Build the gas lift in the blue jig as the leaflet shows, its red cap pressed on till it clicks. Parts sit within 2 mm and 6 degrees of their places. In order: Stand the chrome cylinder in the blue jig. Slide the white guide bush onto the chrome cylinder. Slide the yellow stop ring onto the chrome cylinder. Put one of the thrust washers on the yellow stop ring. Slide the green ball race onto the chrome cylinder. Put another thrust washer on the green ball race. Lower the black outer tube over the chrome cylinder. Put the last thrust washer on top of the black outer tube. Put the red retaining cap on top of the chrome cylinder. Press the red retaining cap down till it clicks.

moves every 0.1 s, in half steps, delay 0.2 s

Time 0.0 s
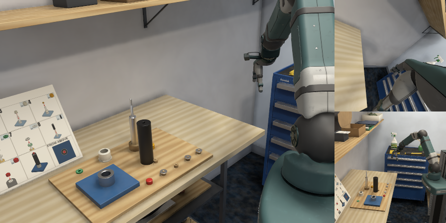C526 R586615551500600500509500600096t515488623i521606624m504606625e581517446

hold
B501500495
B505500483
B510500466
R502500501 B514499450
B517499437
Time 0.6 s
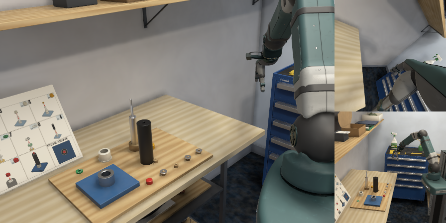C526 R590615551500600500511500599096t515488623i521606624m504606625e581517446

B520499430
R500500500 B521499428
B520499430
B518499437
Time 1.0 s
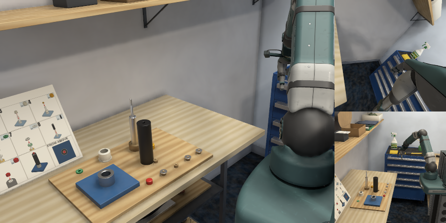C526 R613615552500600500529500596096t515488623i521606624m504606625e585517450

B515499448
R500500500 B510499463
B505500480
R500500500
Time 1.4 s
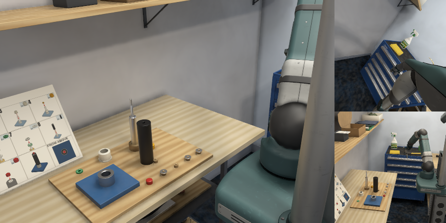C526 R634615550500600500545500589096t515488623i521606624m504606625e590517454

R498498499
hold
hold
hold
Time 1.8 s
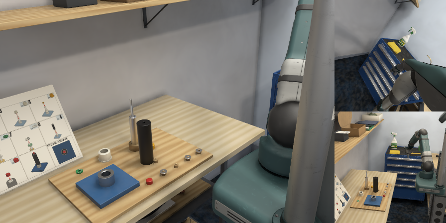C526 R637615549500600500547500588096t515488623i521606624m504606625e591517455

R469500493499492497500t500506501i500494501m500493500
R436498486499482495500t500512501i500488501m500488500
R408496478497474493500t500512501i500486501m500488500
R396496475496470491500t500512500i500489500m500488500
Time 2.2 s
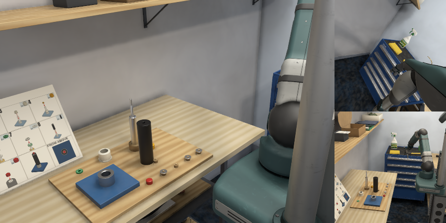C526 R633615549501600500543500590095t515491624i521602625m504602625e590517454

R389496476496468491500t500512500i500489500m500488500
R385494478496466491500t500507500i500496500m500493500
R383492477496466491500t500508500i500495500
R383492477498464492500t500504500i500496500m500496500
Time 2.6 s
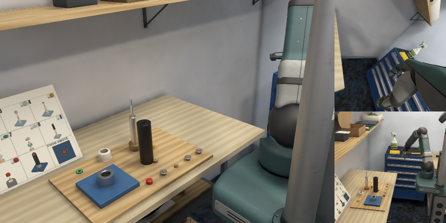C526 R612614543508600499523500597064t515507624i521586626m504587625e582511448

R383492477499464490500t500507500i500495500m500497500
R383490477501464491500t501518498i500488499m500492499
R383488477501464491500t500504500i500497500m500498500
R384486475501462491500t500495500i500503500
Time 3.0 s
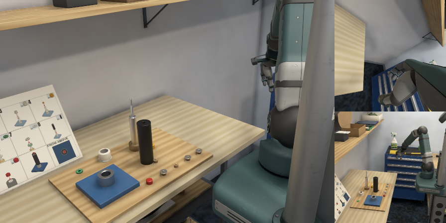C526 R590612539516599501498500600052t515514624i521581626m504583625e574507441

R386486476501462491500i500506500
R387486475501462491500
R388486473502462492500
R388486473504462493500
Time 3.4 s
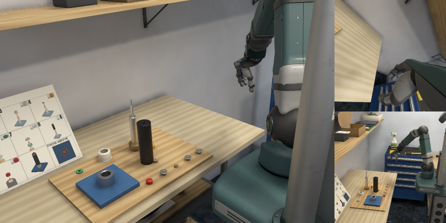C526 R568609534522597506472500596052t515514624i521581625m504581625e568504434

R388484473504462493500
R389484471504462493500
R390482470504462493500
R388482469506462494500
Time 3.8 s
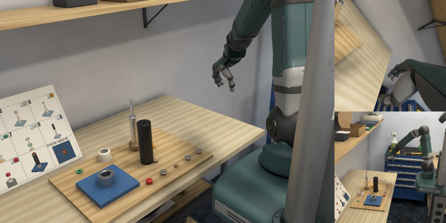C526 R546606529525595516447500585053t515512624i521581625m504581625e565503429

R388482469506462494500
R388484466508464495500
R386482465508462495500
R386482465508462495500
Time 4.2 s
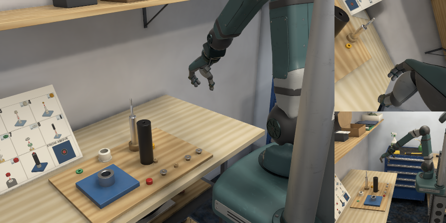C526 R525603523525593527427501568053t515512624i521581625m504581625e562502425

R387484463508464495500
R388486461509464496500
R387486459509464496500
R387488459508466498500
